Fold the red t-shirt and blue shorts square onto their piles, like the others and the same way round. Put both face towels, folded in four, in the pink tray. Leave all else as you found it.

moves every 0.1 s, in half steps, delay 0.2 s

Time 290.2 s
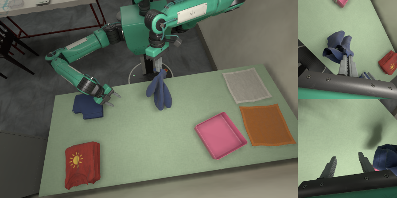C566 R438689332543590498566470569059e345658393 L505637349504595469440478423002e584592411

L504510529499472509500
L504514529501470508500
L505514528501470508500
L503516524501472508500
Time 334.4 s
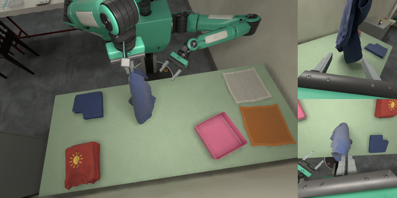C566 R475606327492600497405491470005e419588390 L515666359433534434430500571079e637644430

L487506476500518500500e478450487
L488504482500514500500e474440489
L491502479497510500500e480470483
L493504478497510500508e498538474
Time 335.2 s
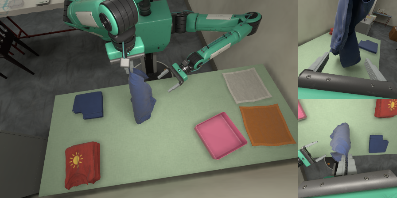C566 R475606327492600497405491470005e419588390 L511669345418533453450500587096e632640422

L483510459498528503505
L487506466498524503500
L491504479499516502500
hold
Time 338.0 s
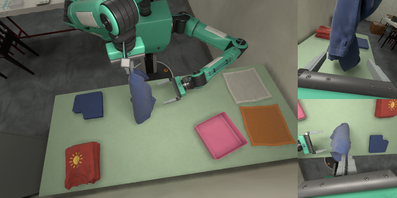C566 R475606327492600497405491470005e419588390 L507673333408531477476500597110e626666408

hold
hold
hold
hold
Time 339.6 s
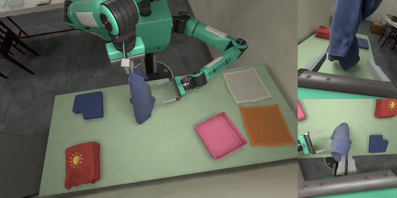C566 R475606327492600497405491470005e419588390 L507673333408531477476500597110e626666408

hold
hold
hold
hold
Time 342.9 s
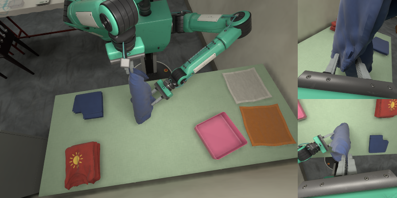C566 R475606327492600497405491470005e419588390 L491680325423544453448501585034e603619400

L498498503500500500490
L498498503500500500490
L499498504500500500490
hold
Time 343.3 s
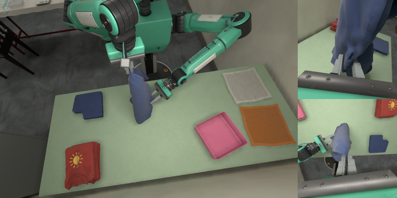C566 R475606327492600497405491470005e419588390 L491680325423544453448501585023e603620400

L498500503
hold
L498500503500500500493
L498498503500500500493
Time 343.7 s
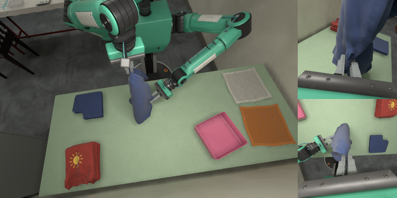C566 R475606327492600497405491470005e419588390 L491680325423544453448500585013e604620400

hold
hold
hold
hold
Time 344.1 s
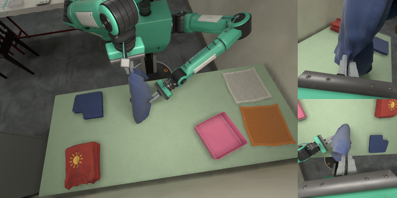C566 R475606327492600497405491470005e419588390 L491680325423544453448500585004e604621400

hold
hold
hold
hold
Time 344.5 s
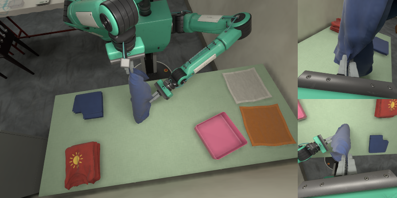C566 R475606327492600497405491470005e419588390 L491680325423544453448500585004e604621400

hold
hold
hold
hold
hold
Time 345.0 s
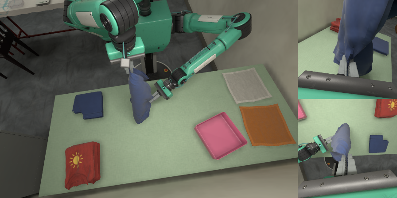C566 R475606327492600497405491470005e419588390 L491680325423544453448500585004e604621400

hold
hold
hold
hold
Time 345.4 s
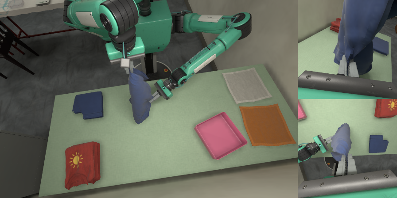C566 R475606327492600497405491470005e419588390 L491680325423544453448500585004e604621400

hold
hold
hold
hold
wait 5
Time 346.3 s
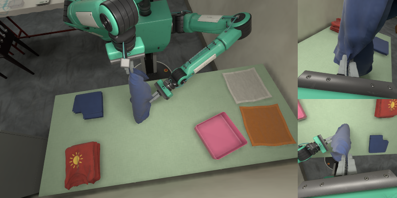C566 R475606327492600497405491470005e419588390 L491680325423544453448500585004e604621400

hold
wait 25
L498500506
hold
hold
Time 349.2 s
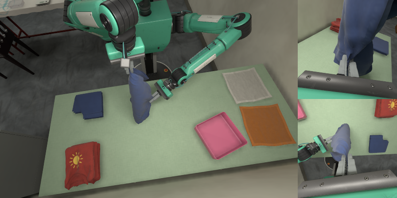C566 R475606327492600497405491470005e419588390 L491680325423544453448500585004e604621400

hold
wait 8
R495498504498496499500 L510496507499500494500
R493500503497488500500 L525492510498500489500
R490500503493480503500 L542486513497500483500
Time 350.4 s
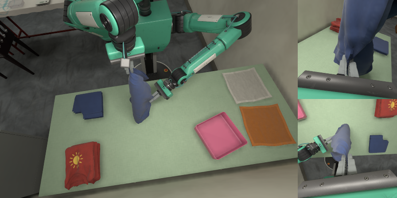C566 R475606327492600497405491469005e419588390 L491680326424544453448500585004e604620400

R488500504491474506500 L551482514498502479500
R485500504491472506500 L556478515500502476500
R484502501491472506500 L554476513498502474500
R483502500492472504500 L551474511498502474500e519488528
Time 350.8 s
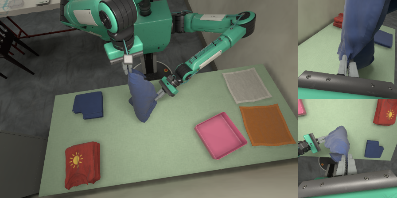C566 R473606327490599491411487456005e415587391 L501677328430553453449508586004e611623405

R483502500492472504500 L549472510498502474500e512480528
R484502501492472504500 L548466512498502474500e509476529
R484502501491470506500 L548462512498500474500
R484502501491470506500 L546456510497500476500
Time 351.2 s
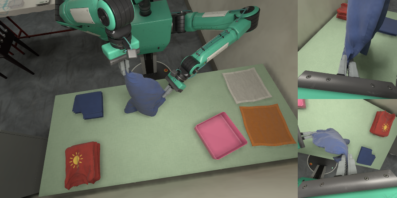C566 R470607327489598483423481439005e410587392 L512672330440565454453518586004e616621411

R484504501492472504500e471502507 L542454510497502476500
R483504500492472504500 L540450509498502474500
R483502500489472505500 L536448508498502474500
R483502500489472505500 L533446509498500474500
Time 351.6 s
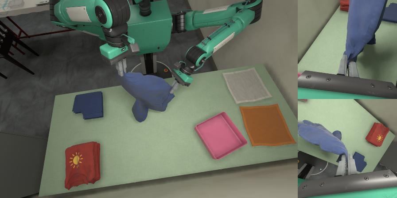C566 R467608326490596475438474426005e404588393 L522663332452574453458527586004e618616418

R484502501492472504500 L530446509498500474500e483464517
R484502501492472504500 L530440509498502474500e480460518
R484502501491472506500 L528438510498502474500
R484502501491470506500 L524434507498502474500
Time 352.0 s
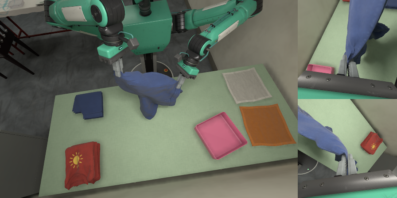C566 R464609326492594467456467417005e397589395 L529652333465581453464535586004e616609422

R484504501492472504500 L517434507498500474500
R484504499492472504500 L511432505498500474500e464460506
R483504500491472506500 L505430506496502475500e458456507
R484502501491470506500 L504428505497502473500e457458506
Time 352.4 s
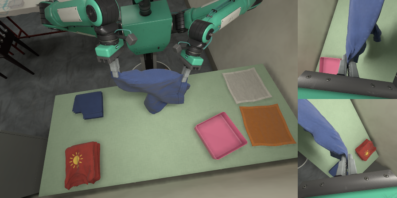C566 R461610326497591460475460412004e390591395 L534638335480586452472542586004e611602425

R484502501491470506495 L503428507498502474500e454462502
R486502500492472504500 L501426506498500474500e451464500
R486504500492472504500 L499428504497500476500e450466502
R487502501492478504500 L498438503497502481500e456472501
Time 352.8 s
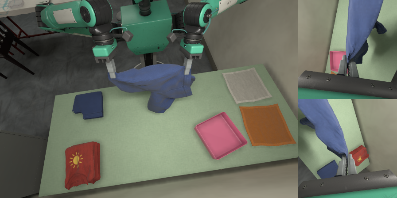C566 R458611325502589454496454411003e383594396 L535624335495587451482547586004e603593427

R490502503495484504500 L498454503498502486500e467480499
R496498502498492503500 L500476503499500492500
R502498501499496502500
hold
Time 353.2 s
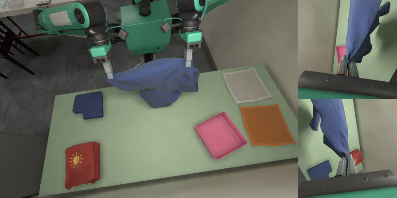C566 R455612325507587450510450414003e377597397 L534612336506586450488550586004e594587427

hold
hold
hold
L500496503
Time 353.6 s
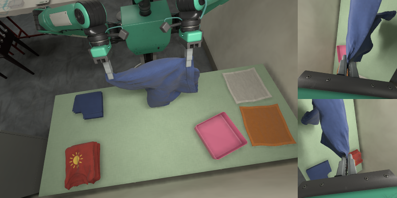C566 R456612325507586450511450414003e377598397 L534612335507586450489550586004e593586428

L503496502
hold
R502498504
hold
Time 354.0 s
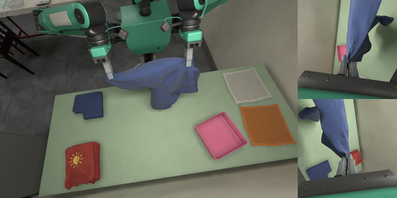C566 R456612325507586450511450414003e377598397 L534612335507586450489551586004e593586428

R500498503
hold
hold
hold
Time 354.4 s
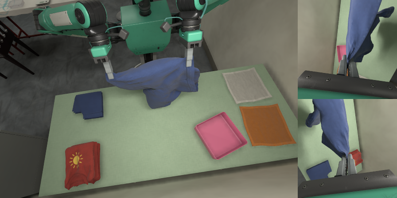C566 R456612325507586450511450414003e377598397 L535612335507586450489551586004e593586428

hold
hold
hold
hold
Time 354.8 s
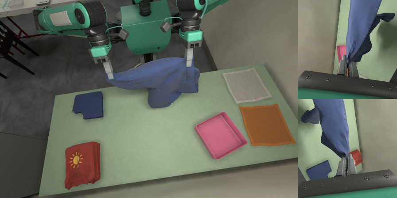C566 R456612325507586450511450414003e377598397 L535612335507586450489551586004e593586428

hold
hold
hold
hold
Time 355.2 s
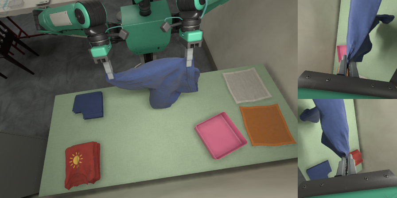C566 R456612325507586450511450414003e377598397 L535612335507586450489551586004e593586428

hold
hold
hold
hold
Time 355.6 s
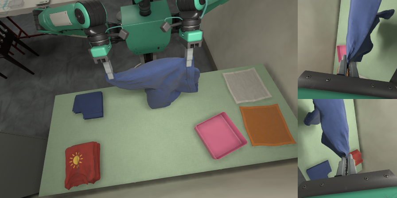C566 R456612325507586450511450414003e377598397 L534612335507586450489551586004e593586428

hold
hold
hold
hold
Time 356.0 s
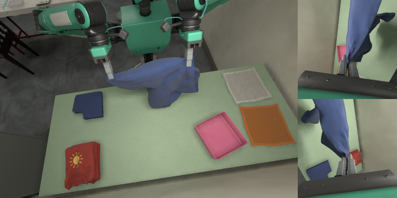C566 R456612325507586450511450414003e377598397 L534612335507586450489551586004e593586428

hold
hold
hold
hold
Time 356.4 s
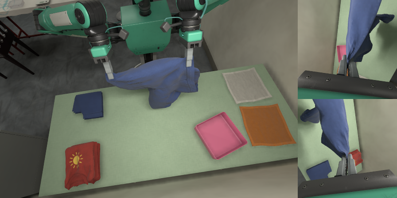C566 R456612325507586450511450414003e377598397 L534612335507586450489551586004e593586428

hold
hold
hold
hold
hold
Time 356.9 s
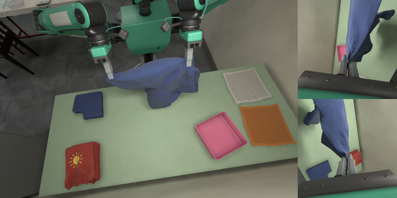C566 R456612325507586450511450414003e377598397 L534612335507586450489551586004e593586428

hold
hold
hold
hold
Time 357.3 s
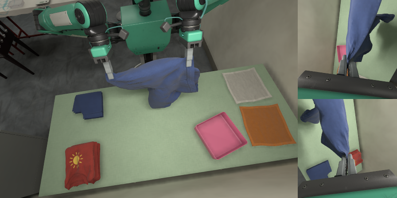C566 R456612325507586450511450414003e377598397 L534612335507586450489551586004e593586428

R499508512501500498500 L496496512
R500518522505500496500 L494494523502500501500
R498530535506500495500 L491490533503500500500
R497538542507498493500e470516508 L489490541504500501500
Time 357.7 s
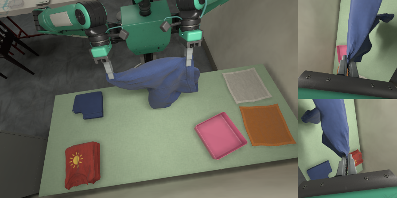C566 R456613326508587451510450414003e376598397 L534612337507586450488550586004e593586428

R498542548507498490500e466518510 L486490544
R498542548509498491500 L487488547504500501500
R498542548509498491500 L487488547e499490519
R498542545509500491500 L488490545504500501500e499490519
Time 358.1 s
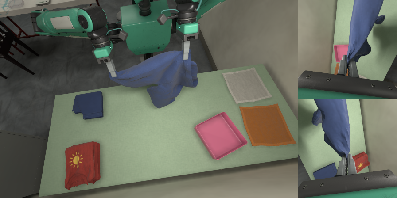C566 R456622334513588455508454412003e370601399 L532610344506588452488548587004e594585431

R498542548510500490500 L489490544e500492517
R498542548509498491500 L488490545504500501500
R499542546509498491500 L488488545e506502502
R499542546509498491500 L488488545504500501500e509508494
